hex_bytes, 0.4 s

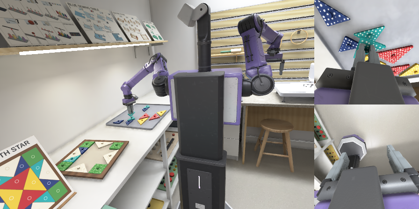R 709 241 1118, 0 100 0, 92 0 -40, 94. L -269 488 1330, 0 100 1, 75 -1 67, 13. Base. Camera 564, -3 32 95, 99 11 0

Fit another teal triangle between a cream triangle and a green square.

80080080080080080000067A3997FF7F68085D9FFF800800800
